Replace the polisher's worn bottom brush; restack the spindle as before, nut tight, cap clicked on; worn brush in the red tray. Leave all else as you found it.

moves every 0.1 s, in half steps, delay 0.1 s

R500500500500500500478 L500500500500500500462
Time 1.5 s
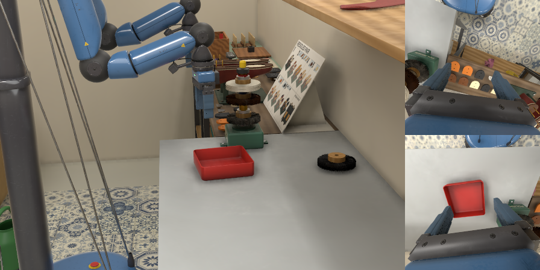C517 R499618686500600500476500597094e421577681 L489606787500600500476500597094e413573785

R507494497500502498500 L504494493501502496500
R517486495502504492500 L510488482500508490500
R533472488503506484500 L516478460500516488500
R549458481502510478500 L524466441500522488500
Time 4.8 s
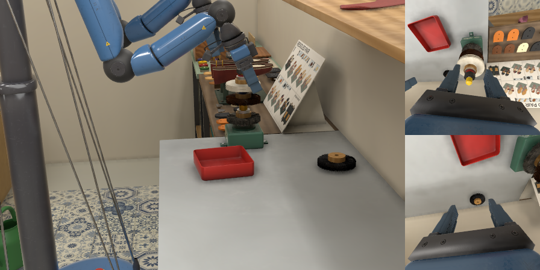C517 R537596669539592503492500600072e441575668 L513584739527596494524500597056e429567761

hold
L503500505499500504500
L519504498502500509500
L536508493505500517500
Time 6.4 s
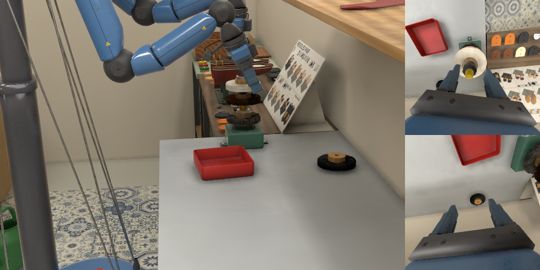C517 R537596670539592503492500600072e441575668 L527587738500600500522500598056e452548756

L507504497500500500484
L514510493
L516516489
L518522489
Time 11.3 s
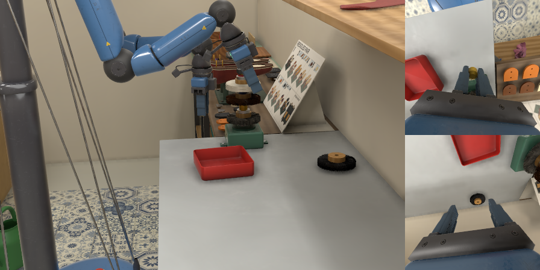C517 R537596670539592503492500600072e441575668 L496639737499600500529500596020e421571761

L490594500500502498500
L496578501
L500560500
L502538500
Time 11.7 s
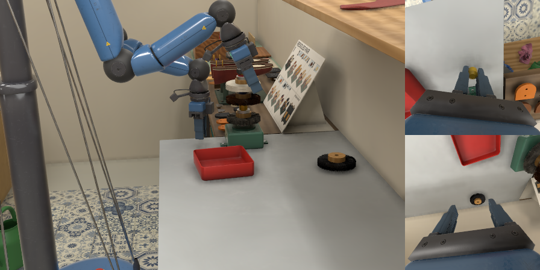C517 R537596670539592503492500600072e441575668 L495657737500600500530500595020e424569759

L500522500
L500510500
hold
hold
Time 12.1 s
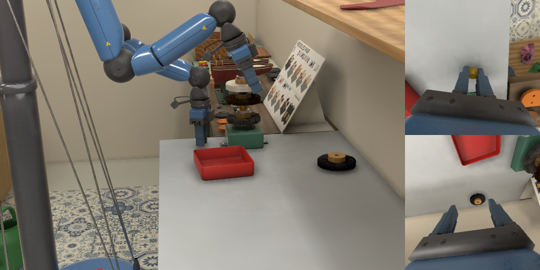C517 R537596670539592503492500600072e441575668 L495660737500600500530500595020e426569759

hold
hold
hold
L500500500500500500520
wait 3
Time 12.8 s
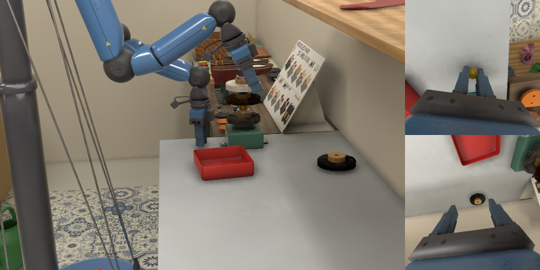C517 R537596670539592503492500600072e441575668 L495660737500600500530500595026e426569759

hold
hold
L500490500500502500500
L500474500500504500500
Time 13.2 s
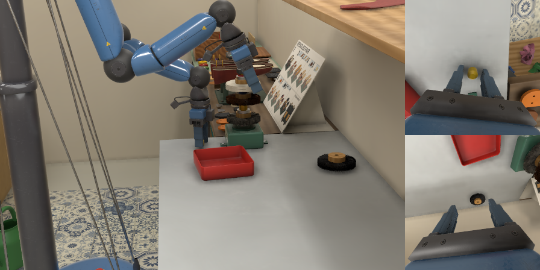C517 R537596670539592503492500600072e441575668 L495660737500600500530500595040e425569759

L500450500500508500500
L502426500500512500500
L502422500500516500511
L504438501500520500500
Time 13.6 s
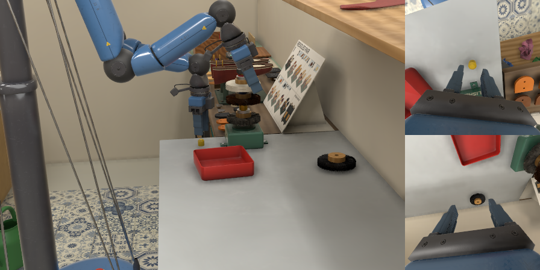C517 R537596670539592503492500600072e441575668 L495645737500600500539500592040e420571761

L506448499500526502500
L510444500500532502500
L515438499500534500500
L515436499500534500500
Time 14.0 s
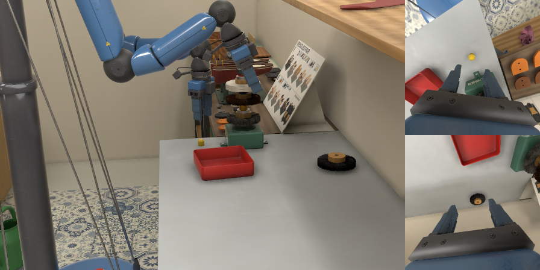C517 R537596670539592503492500600072e441575668 L498633737500600500559500581051e421571761

L515434499502536500500
L512432500502536500500
L514432501500536500500
L514434501500536500500
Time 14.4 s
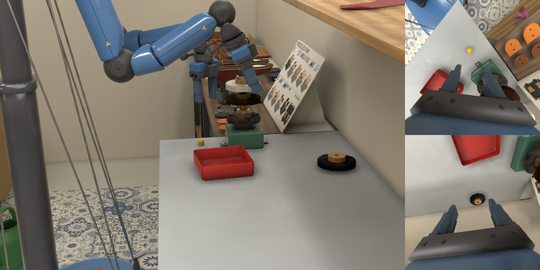C517 R537596670539592503492500600072e441575668 L501618737500600500579499561051e425569760

L516438499500534502500
L518444500500534502500
L525448499500534500500
L533448500500534500500
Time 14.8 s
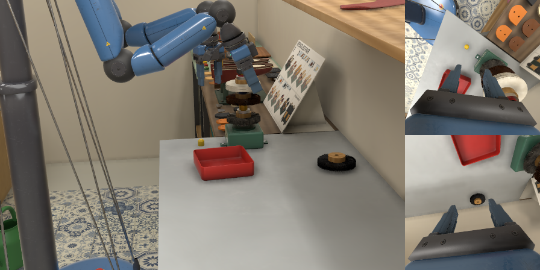C517 R537596670539592503492500600072e441575668 L505605737500600500592500538051e431566758

L539448500500534500500
L541452500500534500500
L541458500500536500500
L541462500500536498500
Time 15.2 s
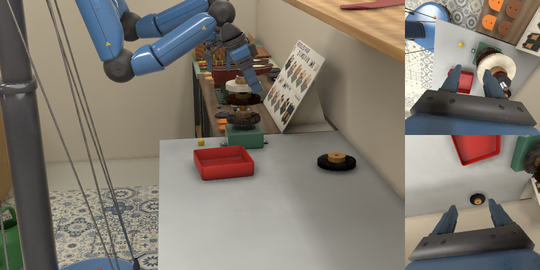C517 R537596670539592503492500600072e441575668 L514594737500600500599500512051e440559757

L539468500500534498500
L535474499500530500500
L541480500500528500500
L553484500500530500500
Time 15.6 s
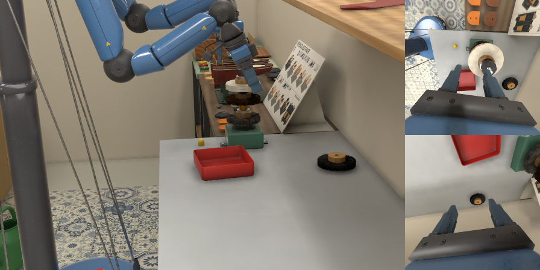C517 R537596670539592503492500600072e441575668 L523588736500600500599500487051e448552755

L551494500500528500500
L537506499500520500500
L518524500500510498500
L506542501500504498500
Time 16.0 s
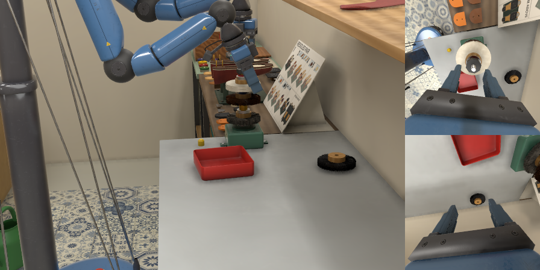C517 R537596670539592503492500600072e441575668 L532590736500600500596500472051e455545755

L498548500
L498536500
L498520500
L500508500
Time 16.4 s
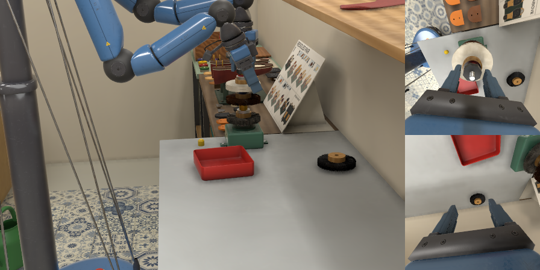C517 R537596670539592503492500600072e441575668 L531598736500600500596500471051e454546755

hold
L500498500
L498498500500500500460
L498498500500500500460
L500498500500500500460
L500500500
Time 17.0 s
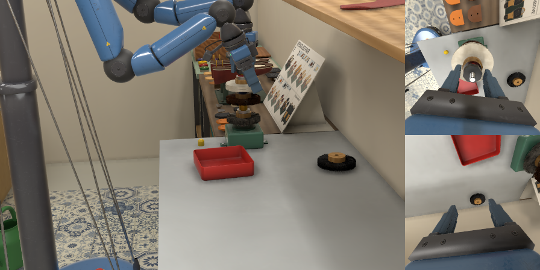C517 R537596670539592503492500600072e441575668 L531598736500600500596500471051e454546755

hold
hold
L500498500500500500460
L500498500500500500490
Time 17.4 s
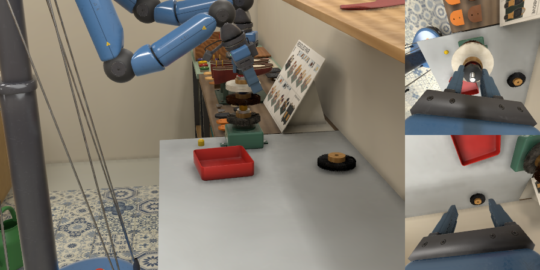C517 R537596670539592503492500600072e441575668 L531598736500600500596500471038e454546755

L500498500500500500490
L500498500500500500490
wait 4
L500498500500486500500
L500498500500466500500
L500498500500434500500
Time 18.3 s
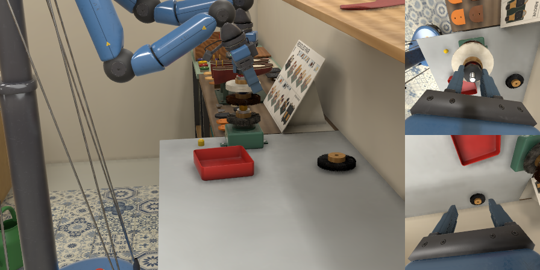C517 R537596670539592503492500600072e441575668 L531598736500600500599500483038e454546755

L500498500500406498500
L500498500500394498500
L500498500500392500500
L500498500500392500500
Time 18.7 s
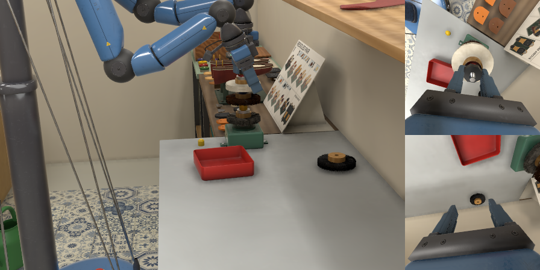C517 R537596670539592503492500600072e441575668 L531598736500600500583500556038e454545755

L500498500500392500500
L498498500500390500500
L498498500500390500500
L498498500502392500500
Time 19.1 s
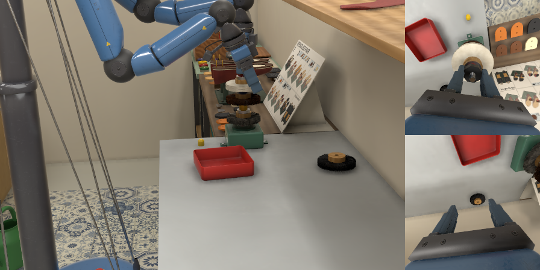C517 R537596670539592503492500600072e441575668 L531598736500600500514500599038e454546755

L498498500502392500500
L498498498502390500500
L498498498500390500500
L498498498500392500500
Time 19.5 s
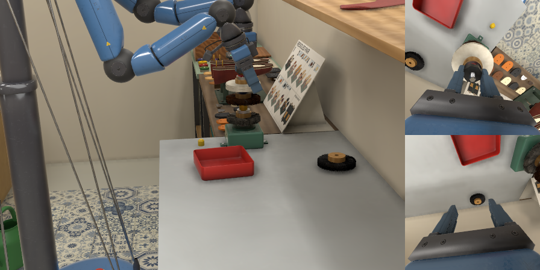C517 R537596671539592503492500600072e441575668 L531598736500600500435500576038e454546755

L498498498500392500500
L498498498500392500500
L498498498500390500500
L500498498500390500500
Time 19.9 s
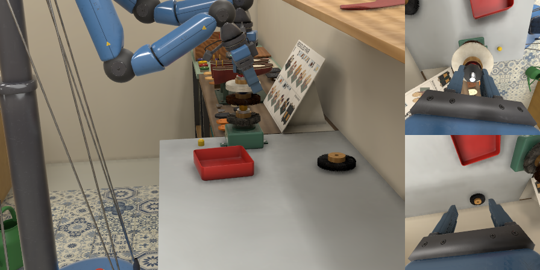C517 R537596670539592503492500600072e441575668 L531598736500600500400500503038e454546755

L501498496500392500500
L501498496500392500500
L501498496500396500500
L500498498500424500500
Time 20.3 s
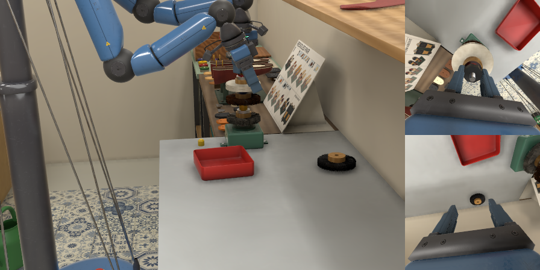C517 R537596671539592503492500600072e441575668 L531598736500600500429500429038e454546755

L500498498500456500512
L500498498500480500500
L500498498500494500500
hold
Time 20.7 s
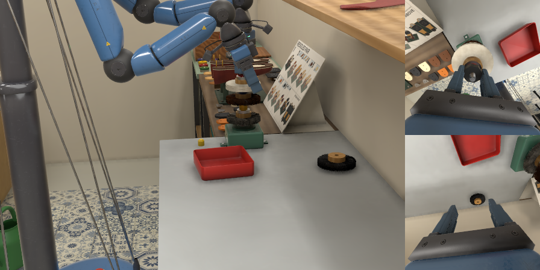C517 R537596670539592503492500600072e441575668 L531598736500600500446500416041e454546755

hold
L500500498
L500500500
hold
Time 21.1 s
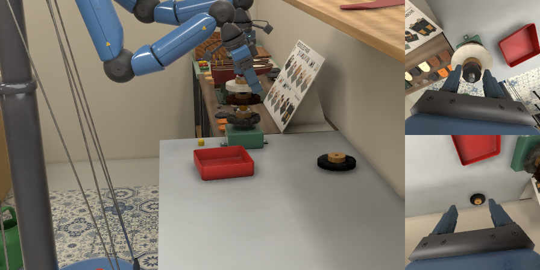C517 R537596670539592503492500600072e441575668 L531598736500600500445500416050e454546755

hold
hold
hold
L500500500500526500500
L500500500500556500500
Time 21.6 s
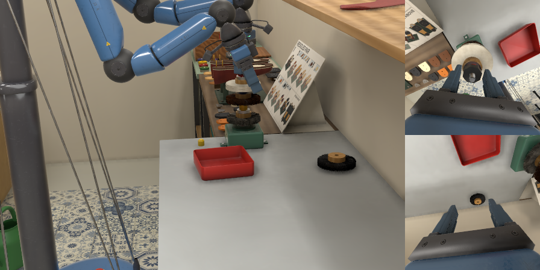C517 R537596670539592503492500600072e441575668 L531598736500600500443500418050e454546755

L500498500500582500500
L500498500500600500500
L498500500500606500500
L498500500500608500500
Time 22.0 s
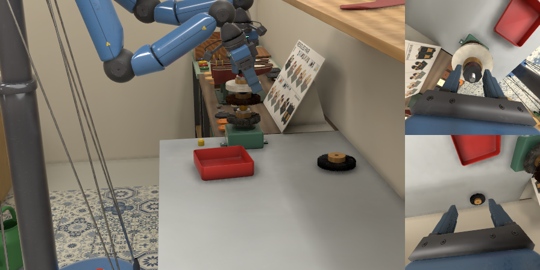C517 R537596670539592503492500600072e441575668 L531598736500600500405500470050e454546755

L500500500500610500500
L500498500500608500500
L500498500500608500500
L500500500500610500500
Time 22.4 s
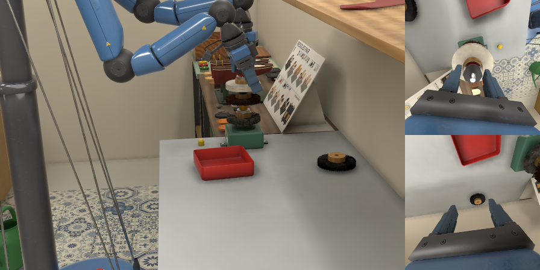C517 R537596670539592503492500600072e441575668 L531598736500600500414500551050e454546755

L500500500500608502500
L498500500500608500500
L498498500500610500500
L498500500500608500500
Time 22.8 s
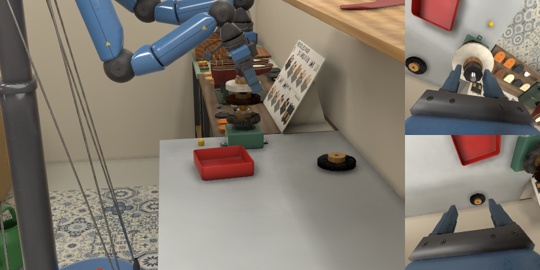C517 R537596670539592503492500600072e441575668 L531598736500600500480500598050e454546755

L500498500500608500500
L500500502500608500500
L500500500500608500500
L500500500500610500500
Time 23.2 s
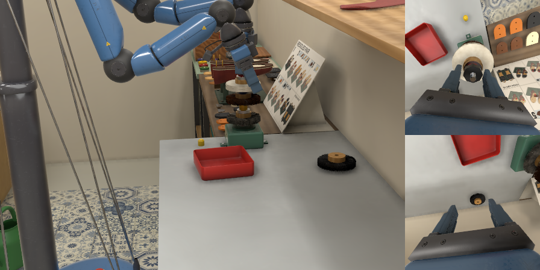C517 R537596670539592503492500600072e441575668 L531598736500600500559500581050e454546755

L500498500500610500500
L500498500500608500500
L500500500500608500500
L500500500500608500500
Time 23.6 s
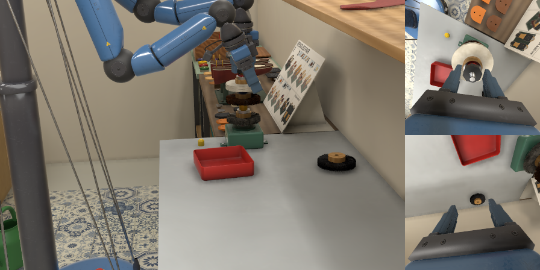C517 R537596670539592503492500600072e441575668 L531598736500600500600500510050e454545755

L498500500500608498500
L498498500500610498500
L500500500500610500500
L500498500500606500500
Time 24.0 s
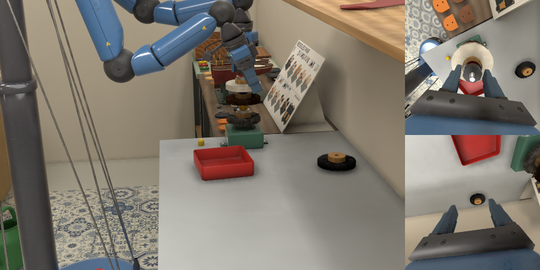C517 R537596670539592503492500600072e441575668 L531598736501600500574500432050e454546755

L500498500500588500500
L500500500500566500500
L500500500500536500500
L498500500500512500500
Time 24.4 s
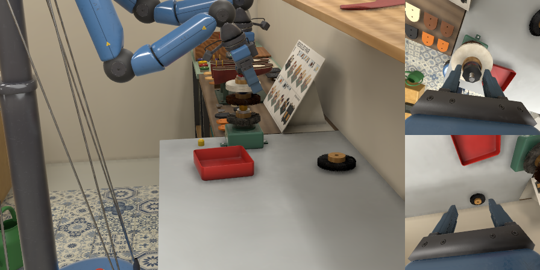C517 R537596670539592503492500600072e441575668 L531598736500600500523500403050e454546755

hold
L500500500500500500460
L500498500500500500460
L500498500500500500460
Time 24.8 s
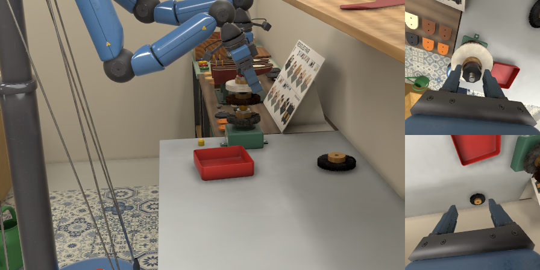C517 R537596670539592503492500600072e441575668 L531598736500600500520500402050e454546755

hold
hold
L500500498500500500462
hold
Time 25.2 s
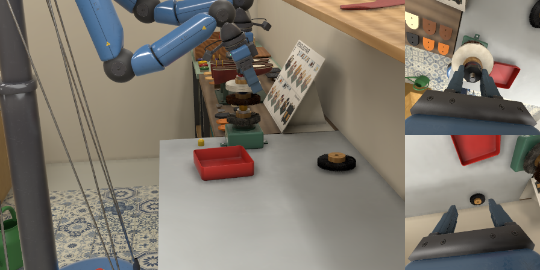C517 R537596670539592503492500600072e441575668 L531598736500600500520500402038e454546755

hold
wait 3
L500500498500472500500
L500500498500442500500
L500498498500418500500
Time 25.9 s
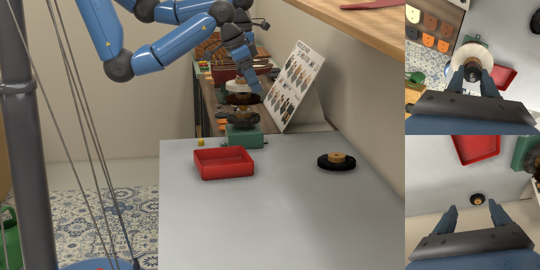C517 R537596670539592503492500600072e441575668 L531598736500600500540500409038e454546755

L500498498500400500500
L500498498500392500500
L500498498500390500500
L500498498500390500500
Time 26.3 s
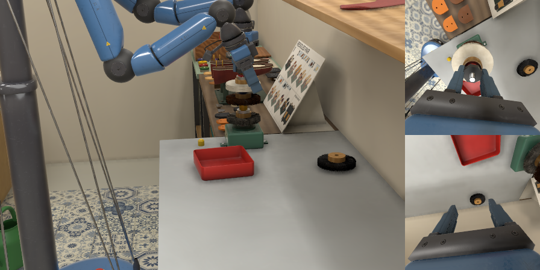C517 R537596670539592503492500600072e441575668 L531598736500600500594500465038e454546755

L500500498500390500500
L500500498500390500500
L500500498500390500500
L500500498500390500500
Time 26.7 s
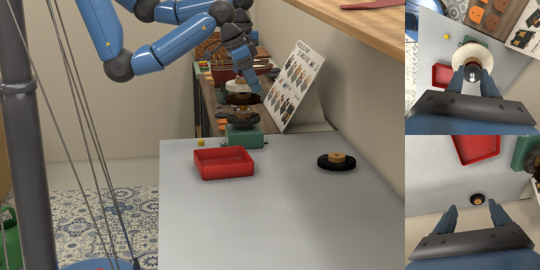C517 R537596670539592503492500600072e441575668 L531598736500600500589500546038e454545755

L500500498500390500500
L500498498502390500500
L500498498502390500500
L500498498502390500500
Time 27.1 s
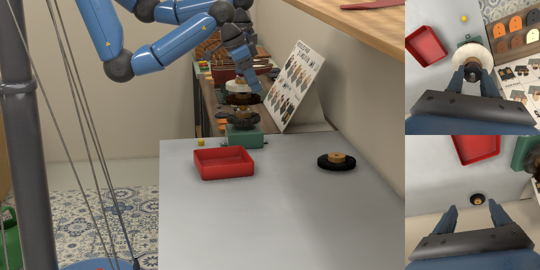C517 R537596670539592503492500600072e441575668 L531598736500600500526500597038e454546755

L500498498502390500500
L500498498502390500500
L500498498502390500500
L500498498500390500500
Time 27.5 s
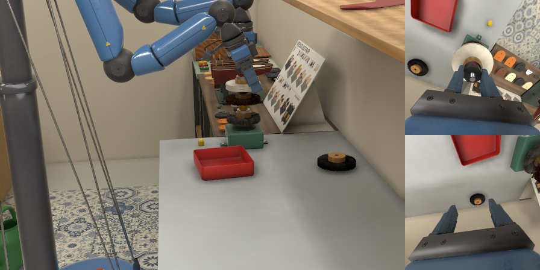C517 R537596670539592503492500600072e441575668 L531598736500600500446500584038e454546755

L500498498500390500500
L500500498500390500500
L500500498500392502500
L500500498500392502500
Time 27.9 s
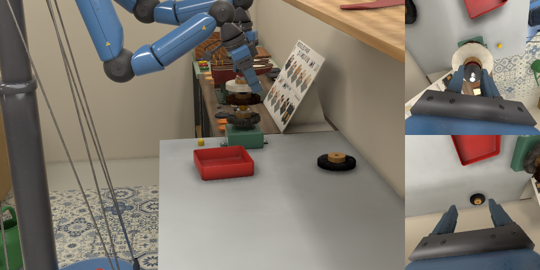C517 R537596670539592503492500600072e441575668 L531598736500600500401500515038e454546755

L500500498500390500500
L500498498500390500500
L500498498500394500500
L500500498500410500500
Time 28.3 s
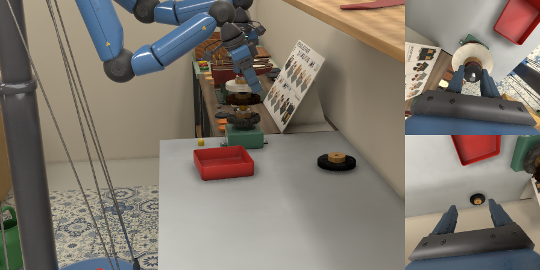C517 R537596670539592503492500600072e441575668 L531598736500600500422500438038e454546755

L500500498500434500512
L500500498500464500500
L500500498500488500500
hold
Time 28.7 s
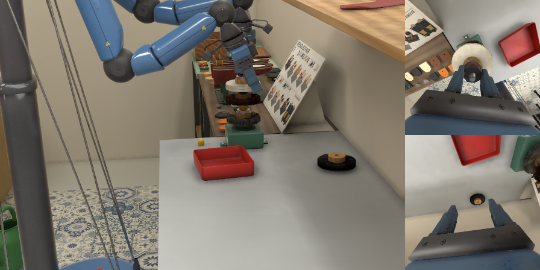C517 R537596670539592503492500600072e441575668 L531598736500600500445500416046e454546755

hold
hold
hold
hold
hold
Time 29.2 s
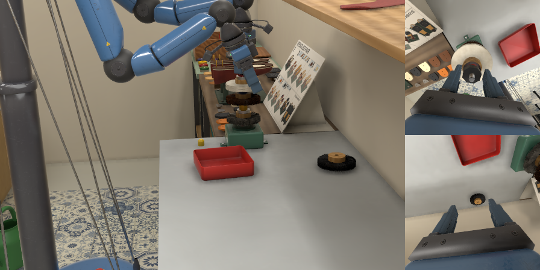C517 R537596670539592503492500600072e441575668 L531598736500600500445500416050e454546755

L500498500500526500500
L500498500500556500500
L500500500500582500500
L498500500500600502500
